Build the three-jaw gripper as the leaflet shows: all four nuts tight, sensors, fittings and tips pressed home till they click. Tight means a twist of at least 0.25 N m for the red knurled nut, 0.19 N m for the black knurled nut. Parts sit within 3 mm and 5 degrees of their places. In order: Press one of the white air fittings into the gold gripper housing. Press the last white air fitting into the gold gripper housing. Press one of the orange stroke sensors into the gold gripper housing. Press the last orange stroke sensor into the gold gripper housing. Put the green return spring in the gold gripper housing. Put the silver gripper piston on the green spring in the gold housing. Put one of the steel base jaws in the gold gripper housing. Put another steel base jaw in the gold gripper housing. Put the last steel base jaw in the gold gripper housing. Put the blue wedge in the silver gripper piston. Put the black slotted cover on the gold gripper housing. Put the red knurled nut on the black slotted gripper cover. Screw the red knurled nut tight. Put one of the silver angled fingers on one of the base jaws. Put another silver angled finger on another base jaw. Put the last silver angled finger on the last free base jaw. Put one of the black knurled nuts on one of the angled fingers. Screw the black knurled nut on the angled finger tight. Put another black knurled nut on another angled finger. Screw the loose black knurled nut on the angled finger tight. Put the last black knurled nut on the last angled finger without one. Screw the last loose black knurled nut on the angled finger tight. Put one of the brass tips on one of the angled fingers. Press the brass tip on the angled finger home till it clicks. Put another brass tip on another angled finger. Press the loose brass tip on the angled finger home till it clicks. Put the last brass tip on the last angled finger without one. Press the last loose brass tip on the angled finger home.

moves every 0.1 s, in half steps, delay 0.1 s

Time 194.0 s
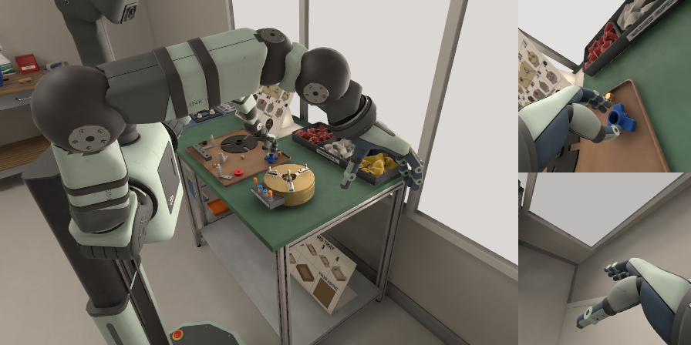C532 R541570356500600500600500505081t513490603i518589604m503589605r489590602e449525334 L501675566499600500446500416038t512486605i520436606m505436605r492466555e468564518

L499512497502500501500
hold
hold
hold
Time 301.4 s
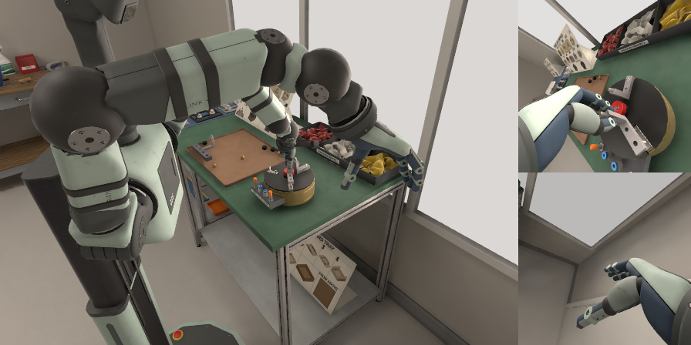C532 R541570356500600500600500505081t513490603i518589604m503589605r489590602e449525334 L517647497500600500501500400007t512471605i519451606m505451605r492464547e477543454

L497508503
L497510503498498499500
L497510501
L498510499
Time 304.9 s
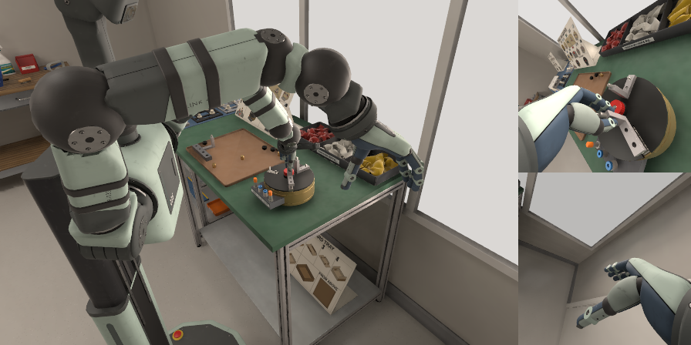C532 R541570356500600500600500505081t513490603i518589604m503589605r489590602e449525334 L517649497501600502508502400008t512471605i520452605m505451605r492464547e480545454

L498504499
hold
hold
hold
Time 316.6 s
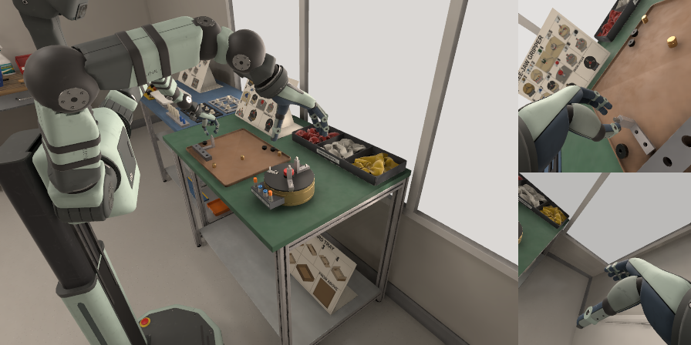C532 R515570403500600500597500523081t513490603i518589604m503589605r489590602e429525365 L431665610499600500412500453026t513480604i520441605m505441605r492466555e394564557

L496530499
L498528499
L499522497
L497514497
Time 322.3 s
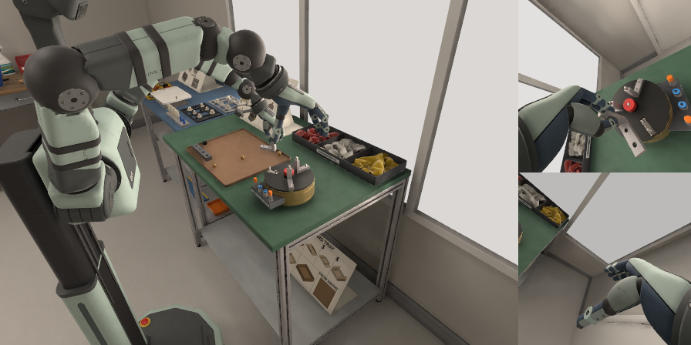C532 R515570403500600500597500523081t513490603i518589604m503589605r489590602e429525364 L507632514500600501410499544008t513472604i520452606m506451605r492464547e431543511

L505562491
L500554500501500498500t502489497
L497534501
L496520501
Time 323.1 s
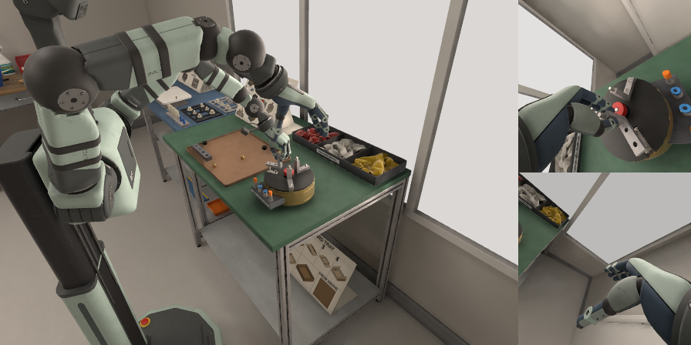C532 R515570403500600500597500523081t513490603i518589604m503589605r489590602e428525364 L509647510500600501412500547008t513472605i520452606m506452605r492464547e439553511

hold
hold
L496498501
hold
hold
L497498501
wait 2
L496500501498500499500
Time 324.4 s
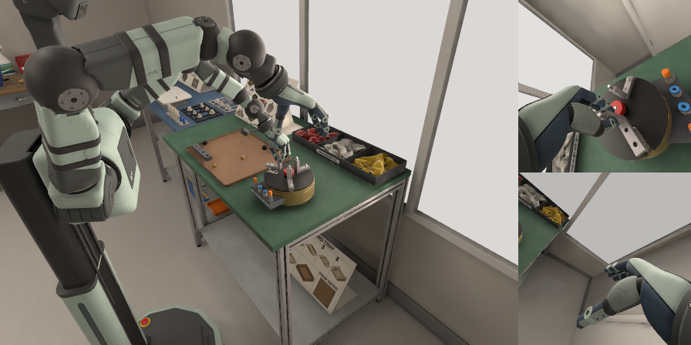C532 R515570403500600500597500523081t513490603i518589604m503589605r489590602e428525364 L509649511500600499412500547008t513472605i520452606m506452605r492464547e439554513

L498508499
L496506501
hold
L497498501
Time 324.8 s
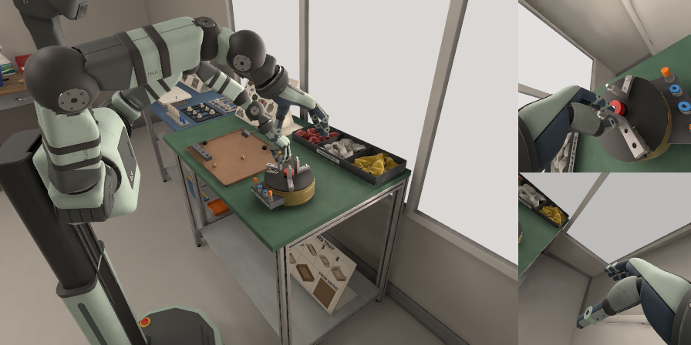C532 R515570403500600500597500523081t513490603i518589604m503589605r489590602e428525364 L509650511500600499412500547007t513471604i520451606m506451605r492464547e439555513

L496498501
L496498501
hold
hold
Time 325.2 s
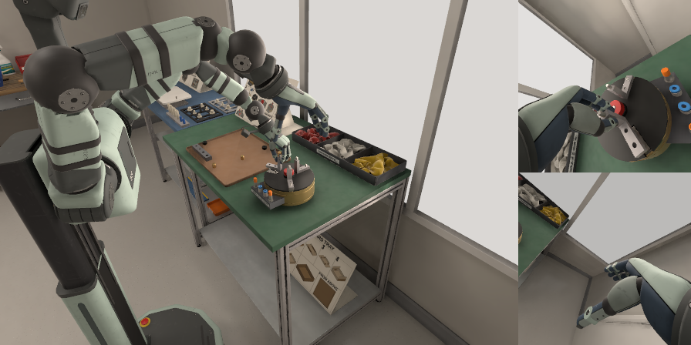C532 R515570403500600500597500523081t513490603i518589604m503589605r489590602e428525364 L509650511500600499412500547007t513471604i520451606m506451605r492464547e439555513

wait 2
L496502501498500499500
L495504503498502499500
L495504503
hold
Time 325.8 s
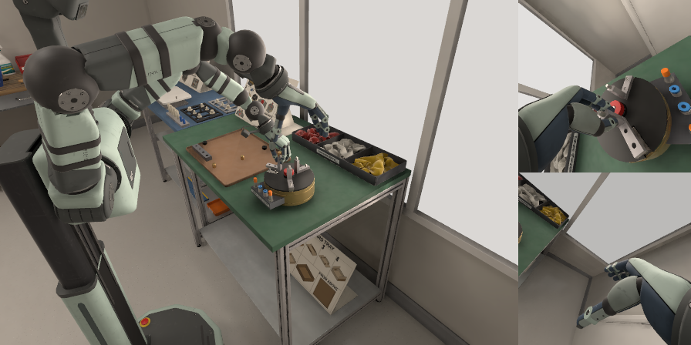C532 R515570403500600500597500523081t513490603i518589604m503589605r489590602e428525364 L509650511500600498412501548007t513471604i520451606m506451605r492464547e439555513

hold
L495500503m499507497
L495496503
L495492503
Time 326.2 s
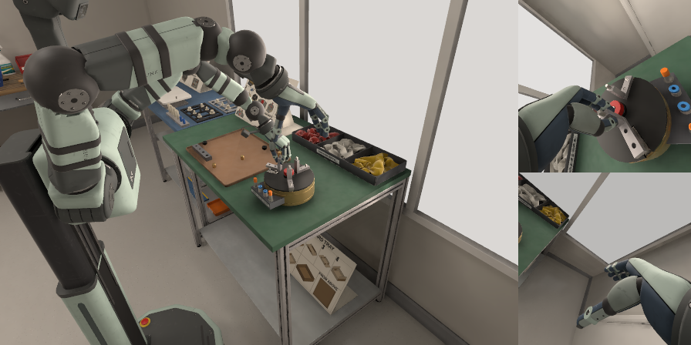C532 R515570403500600500597500523081t513490603i518589604m503589605r489590602e428525364 L509650511500600498412501548007t513471604i520451606m505451605r492464547e439555513

L495488503
L497488501
hold
hold
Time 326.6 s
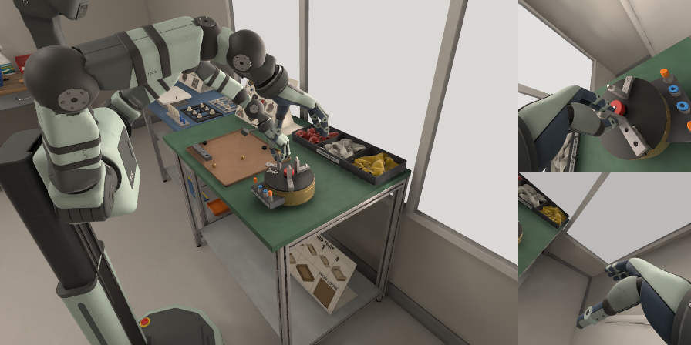C532 R515570403500600500597500523081t513490603i518589604m503589605r489590602e428525364 L509649511500600498412501548007t514471605i520451606m505452605r492464547e439554513

Lm500505498
hold
hold
hold
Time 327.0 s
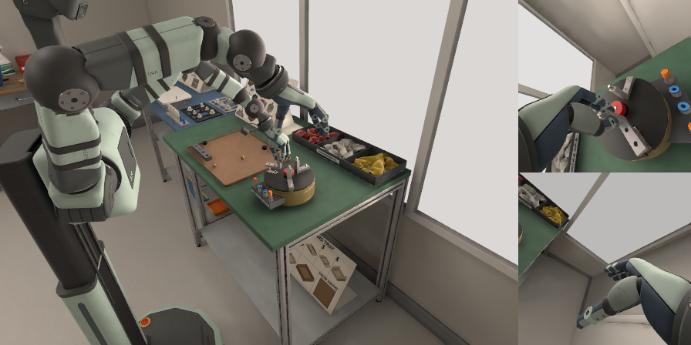C532 R515570403500600500597500523081t513490603i518589604m503589605r489590602e428525364 L509648511500600498412501548008t514471605i520451606m505451605r492464547e439554513

L496498499498504499500
L496498499498508499500
L498502499
L498506499500502500500
L496510499
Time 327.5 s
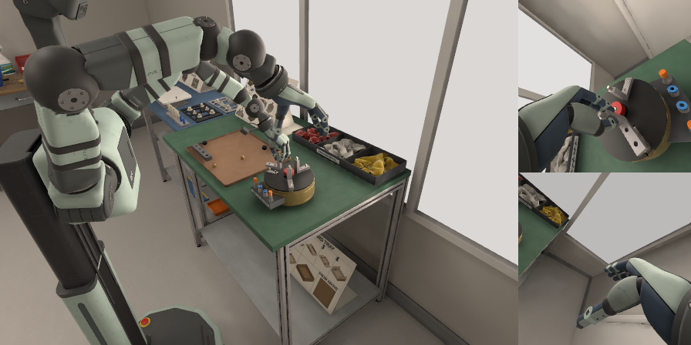C532 R515570403500600500597500523081t513490603i518589604m503589605r489590602e428525364 L509649511500600497414501551008t514471605i520451606m505451605r492464547e439555514

L496508499t500490497
hold
L496496501
hold
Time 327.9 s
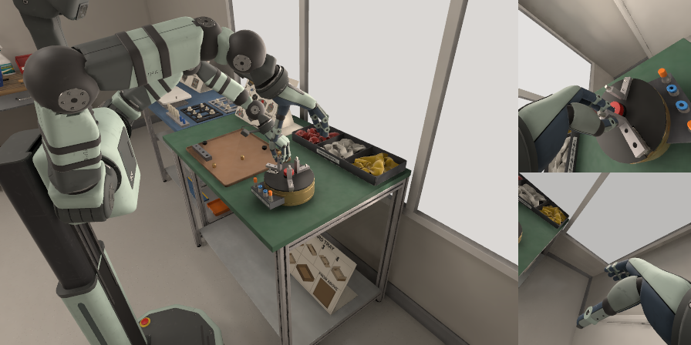C532 R515570403500600500597500523081t513490603i518589604m503589605r489590602e428525364 L509650511500600497414501551007t513471604i520451606m505451606r492464547e439556514

hold
hold
hold
hold
L497498501
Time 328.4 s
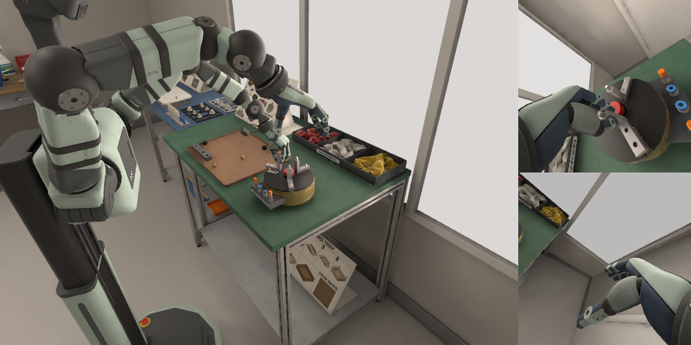C532 R515570403500600500597500523081t513490603i518589604m503589605r489590602e428525364 L509649511500600497414501551008t513471604i520451606m505451606r492464547e439556514

L497492501
L497488501
L498488499
hold
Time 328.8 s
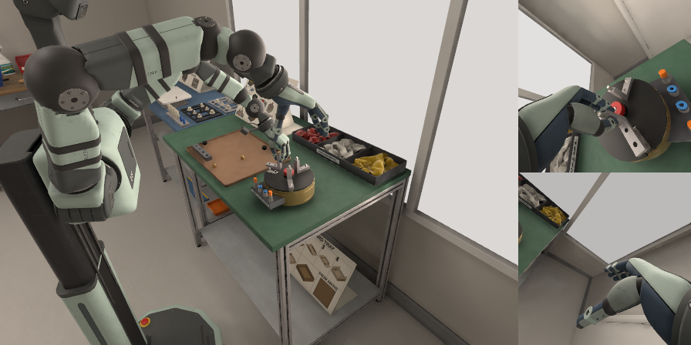C532 R515570403500600500597500523081t513490603i518589604m503589605r489590602e428525364 L509648511500600497414501551008t513472605i520451606m505451605r492464547e439555514

L496496499
hold
hold
L498500499
L498502499501498498500
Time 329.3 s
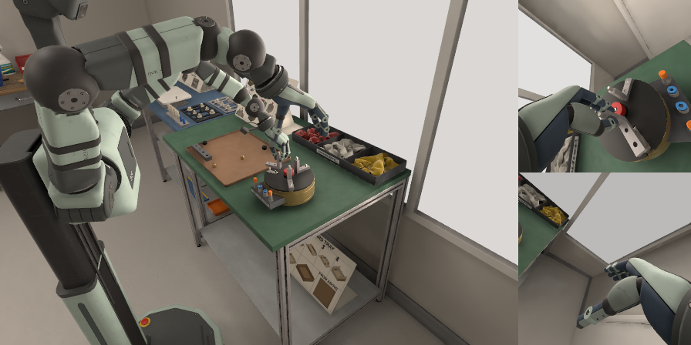C532 R515570403500600500597500523081t513490603i518589604m503589605r489590602e428525364 L509648511500600497414501551008t513472605i520451606m505451605r492464547e438554514

L498504499501496498500
L498506499
L498508499
L498510499
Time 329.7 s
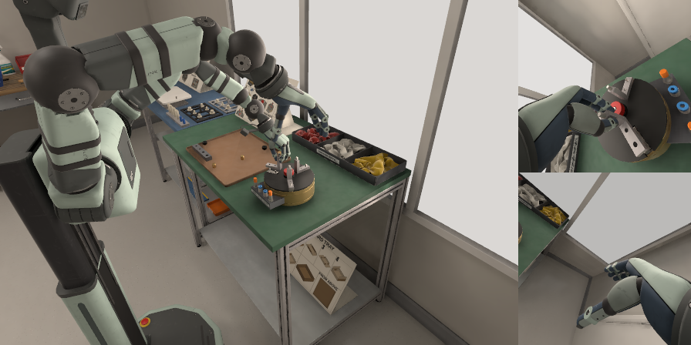C532 R515570403500600500597500523081t513490603i518589604m503589605r489590602e428525364 L509649511501600498413502550008t513472605i520451606m505451605r492464547e439555514

hold
hold
hold
hold
L497500501501498498500
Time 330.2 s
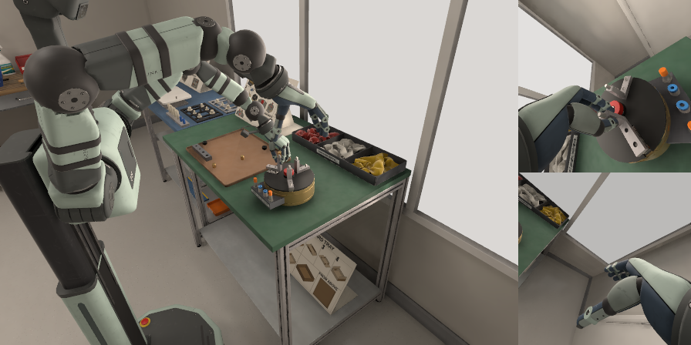C532 R515570403500600500597500523081t513490603i518589604m503589605r489590602e428525364 L509650511501600498413502550008t513472605i520451606m505451605r492464547e439556514

L497502503
L497506503
L497510501
L498510499
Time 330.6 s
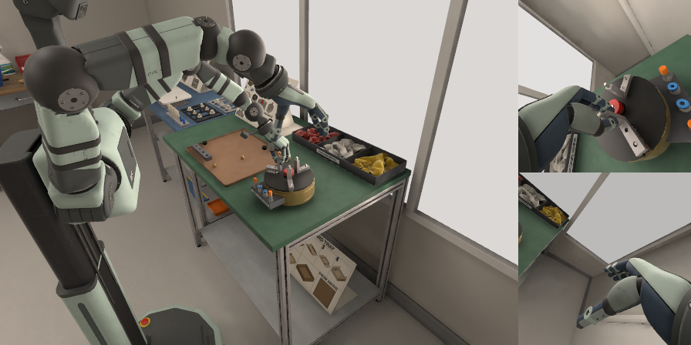C532 R515570403500600500597500523081t513490603i518589604m503589605r489590602e428525364 L509652511501600498413502549008t513472605i520451606m505451605r492464547e439556514

L496510499
L496508499
L498506499
hold
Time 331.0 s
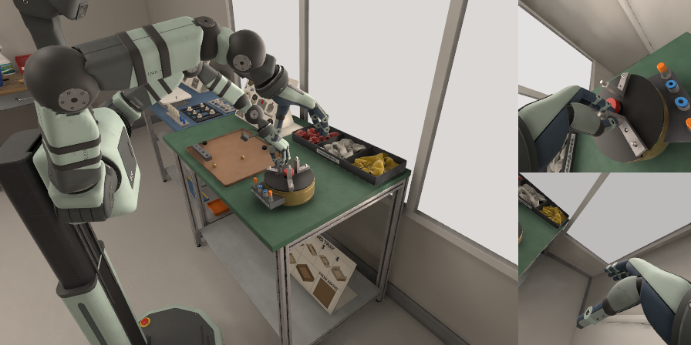C532 R515570403500600500597500523081t513490603i518589604m503589605r489590602e428525364 L509654511501600498413502549008t513472605i520451606m505451605r492464547e440558514

hold
L496498501t500491497i500505498m500504498
L496496501t500497499i500502499m500502499
L497494501t500501500i500499500m500499500
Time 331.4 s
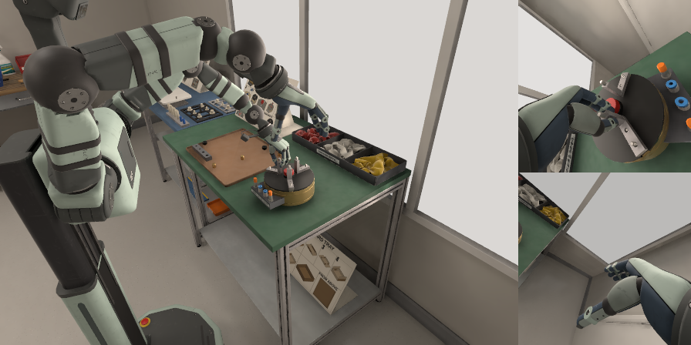C532 R515570403500600500597500523081t513490603i518589604m503589605r489590602e428525364 L509654511501600498413502549008t513472605i520451606m505451605r492464547e440558514

L497492501498498499500
L498486499t500501500i499499500m500499500
L496480499500500500500i500499500m500499500
L496472499t500502500i500497500m500497500
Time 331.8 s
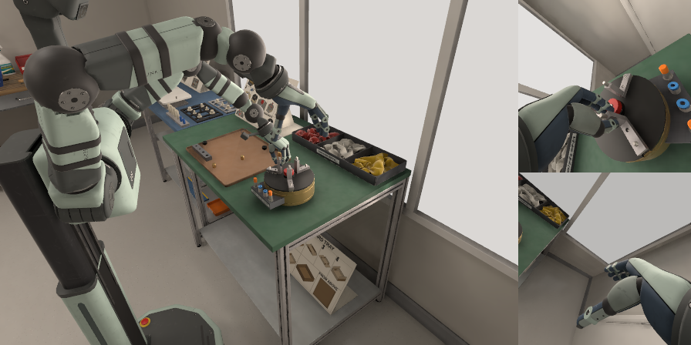C532 R515570403500600500597500523081t513490603i518589604m503589605r489590602e428525364 L509652511502600497412503548011t513474605i520450606m505450606r492464547e440557514

L497464501t500506500i500493500m500494500r500501502
L494454504t500509500i500491500m500491500r500501504
L488448511500498500500t500509500i500490500m500491500r500501504
L470456534500492500500t500505500r500501505
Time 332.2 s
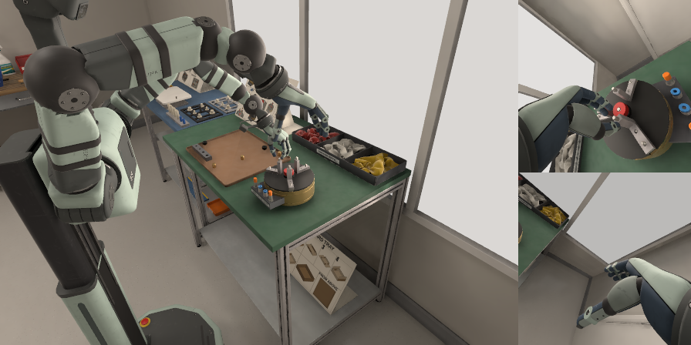C532 R515570403500600500597500523081t513490603i518589604m503589605r489590602e428525364 L508642512502600497412503548028t513481605i520441606m505441606r492465550e436550514

L449470559500486500500r500501505
L432482578500480500500i500499500
L423492590500478500500
L420506594500478500500
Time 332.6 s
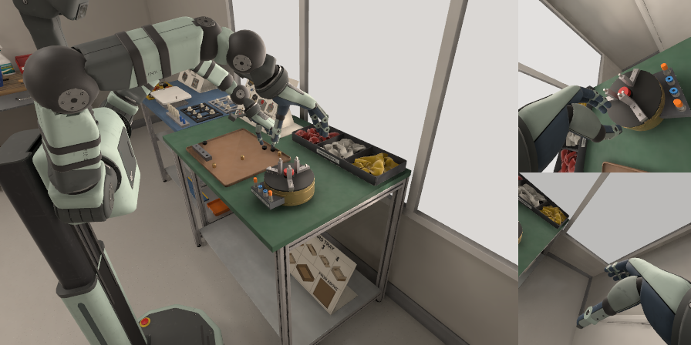C532 R515570403500600500597500523081t513490603i518589604m503589605r489590602e429525364 L497638526502600498407503537033t513483605i520437606m505438606r492466555e429544518

L420516594501476503500
L420522595501476503500
L420522594502478501500
L421524592502478501500
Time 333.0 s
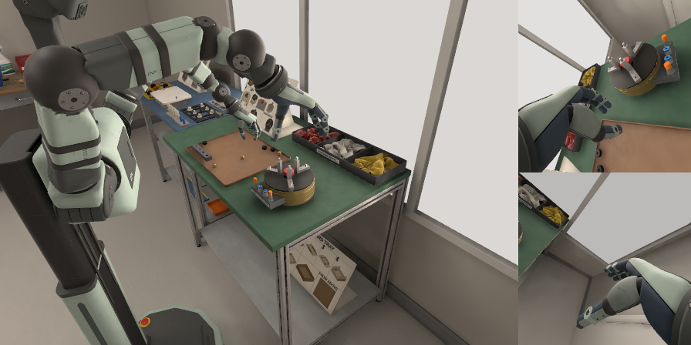C532 R515570403500600500597500523081t513490603i518589604m503589605r489590602e429525364 L479642546502600498402502520033t513483605i520437606m505438606r492466555e420541527

L421526592499476502500
L422526590499476502500
L421528592502478501500
L421530592502478501500
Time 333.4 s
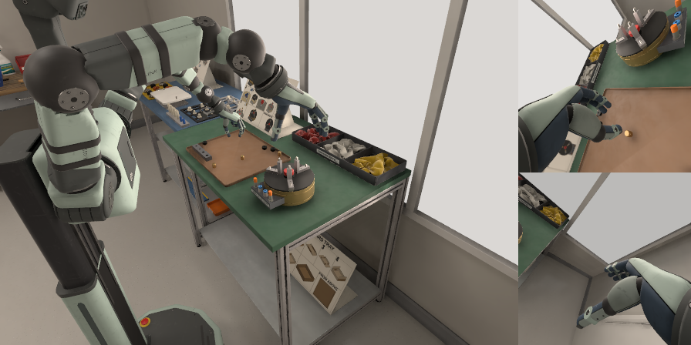C532 R515570403500600500597500523081t513490603i518589604m503589605r489590602e429525364 L462648566501600498400501503033t513483605i520437606m505438606r492466555e411544538

L423530590502478501500
L422532590502476501500
L422534590501476503500
L424534588499478502500
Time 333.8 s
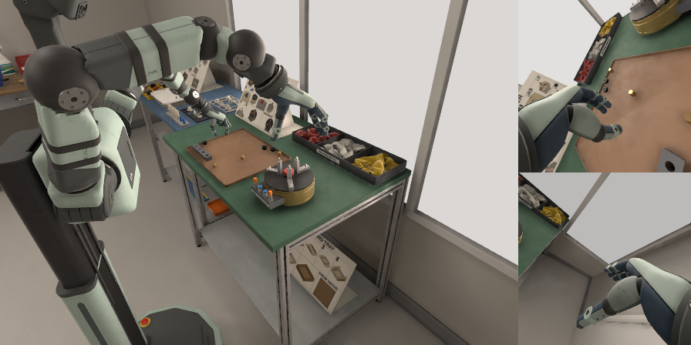C532 R515570403500600500597500523081t513490603i518589604m503589605r489590602e429525365 L444655586500600499401500486033t513483605i520437606m505438606r492466555e402551548

L425534587500478500500
L425534585502478501500
L429534580502480501500
L439532570502482501500
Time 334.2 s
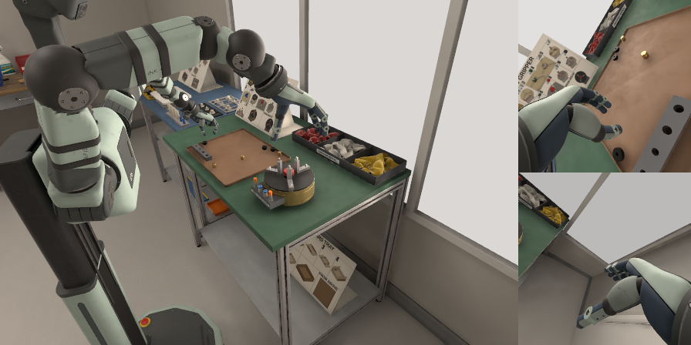C532 R515570403500600500597500523081t513490603i518589604m503589605r489590602e429525365 L428663605499600499405499470033t513483605i520437606m505438606r492466555e393562557

L449534557502484501500
L467538535502490501500
L482540517500494500500
L491530508
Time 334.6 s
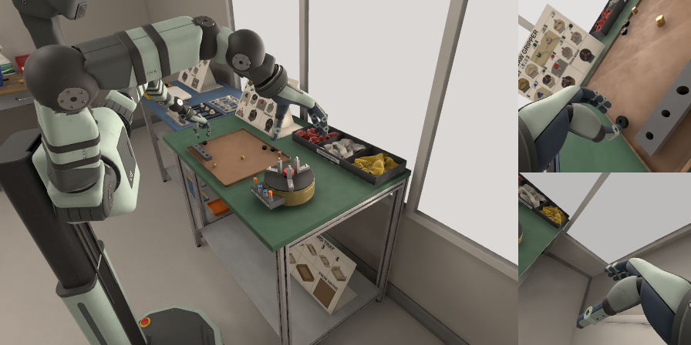C532 R515570403500600500597500523081t513490603i518589604m503589605r489590602e429525365 L418672616499600499408499461033t513483605i520437606m505438606r492466555e385574562

L496518501
L499508497
hold
hold
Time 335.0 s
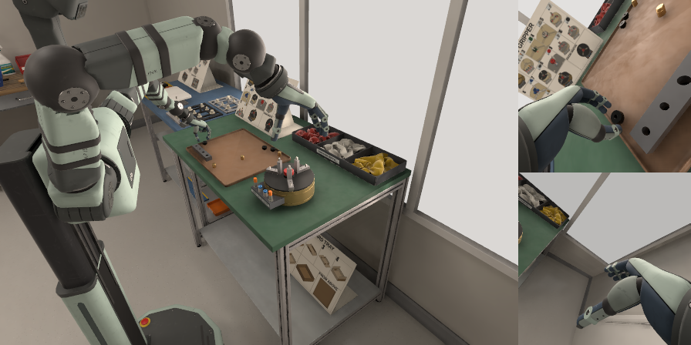C532 R515570403500600500597500523081t513490603i518589604m503589605r489590602e429525365 L418676617499600499408499460033t513483605i520437606m505438606r492466555e383579563

hold
hold
hold
L502496494
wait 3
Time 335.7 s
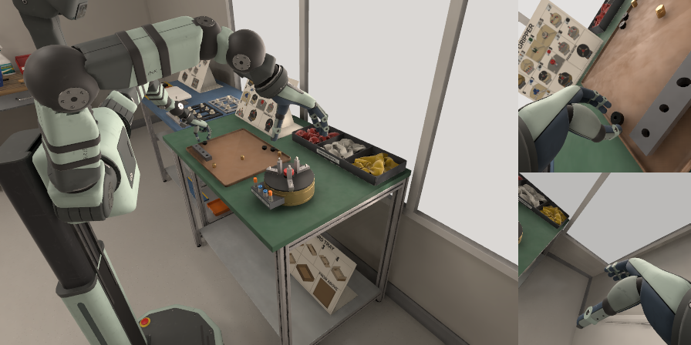C532 R515570403500600500597500523081t513490603i518589604m503589605r489590602e429525365 L418676617499600499408499460033t513483605i520437606m505438606r492466555e384578563

L500504500
L500510500t500502500i500499500m500498500
L500516500502502501500
L500520500
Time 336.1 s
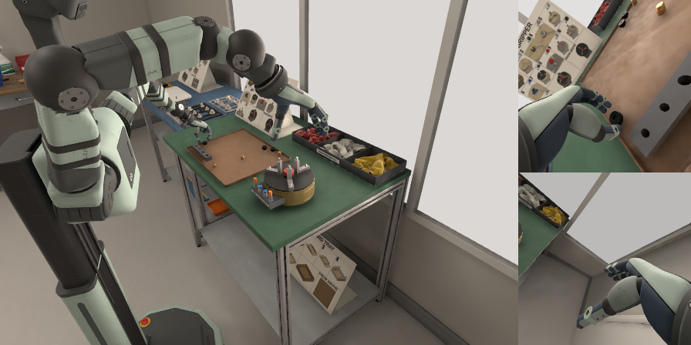C532 R515570403500600500597500523081t513490603i518589604m503589605r489590602e429525365 L419678617499600499408499460034t513484605i520437606m505437606r492466555e383580563

L500516500
L499510497
L499504496
L499500497
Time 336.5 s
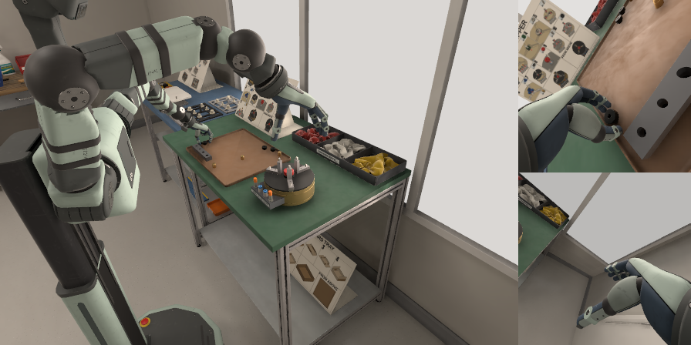C532 R515570403500600500597500523081t513490603i518589604m503589605r489590602e429525365 L419681618499600500408499461036t513485605i520437606m505436606r492466555e383583564

hold
hold
Lt500497500i500503500m500503500
Lt500494500i500507500m500506500
hold
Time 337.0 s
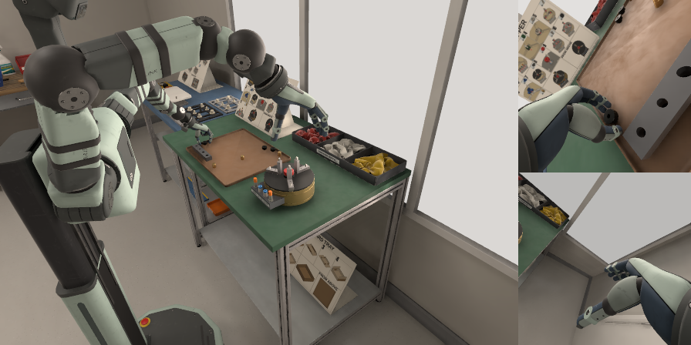C532 R515570403500600500597500523081t513490603i518589604m503589605r489590602e429525365 L419681618499600500408499461031t513483605i520439606m505439606r492466555e383584564

Lt500494500i500507500m500506500
Lt500495500i500507500m500506500
Lt500495500i500507500m500506500
Lt500500499i500502499m500506499
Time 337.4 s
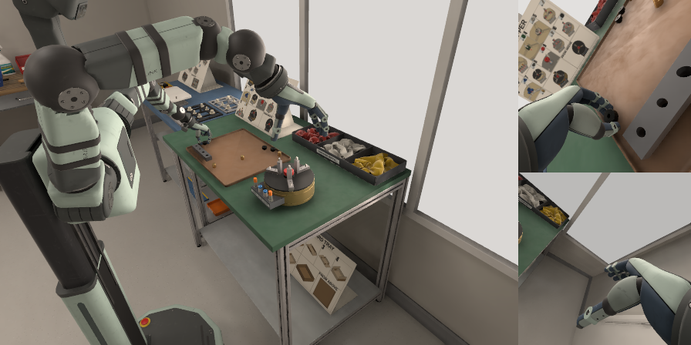C532 R515570403500600500597500523081t513490603i518589604m503589605r489590602e429525365 L419681618499600500408499461020t513478605i520446606m505445606r492466555e383584564

Lm500506499
Lt501494499i499505499m500502499
Lt501488498i499507499m500502499r500500499
Lt501486497i499508498m500502498r500500497
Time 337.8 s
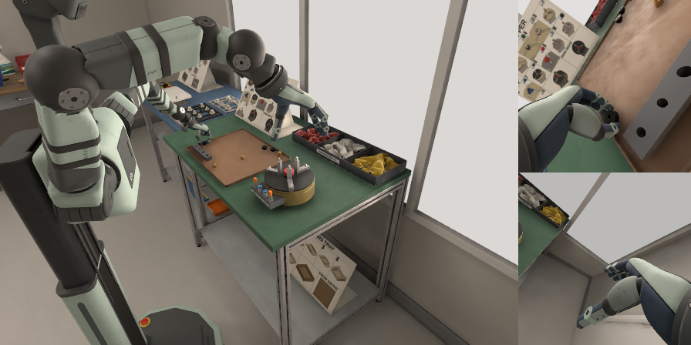C532 R515570403500600500597500523081t513490603i518589604m503589605r489590602e429525365 L419681618499600500408499461018t513479605i520447606m506449606r492466555e383584564

Lm500503498
Lm499504498
Li499508498r500500498
Lr500500498
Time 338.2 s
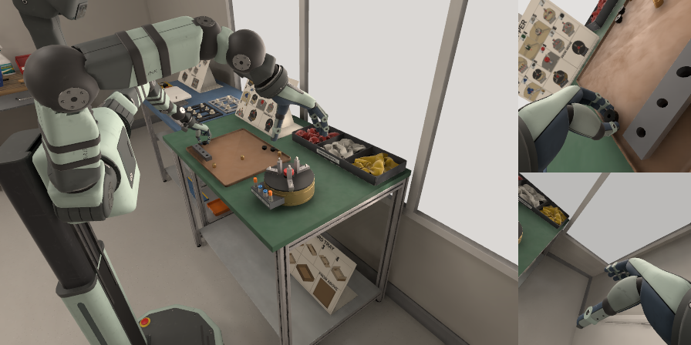C532 R515570403500600500597500523081t513490603i518589604m503589605r489590602e429525365 L419681618499600500408499461017t512477605i520447606m505448605r492466552e383584564

Lt502488497i498509497r500500498
L499496497r500500498
L499494497i498510497r500500498
L499488496t502487497
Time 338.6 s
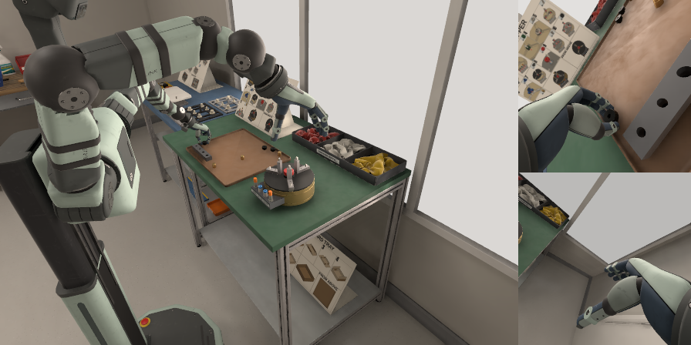C532 R515570403500600500597500523081t513490603i518589604m503589605r489590602e429525365 L419681618499600500408499461017t512477605i520447606m505448605r492466549e383584564

L499482496r500499498
L499476497
L499472497m500504499
L502462494500498500500t503486497i498510497r499499499
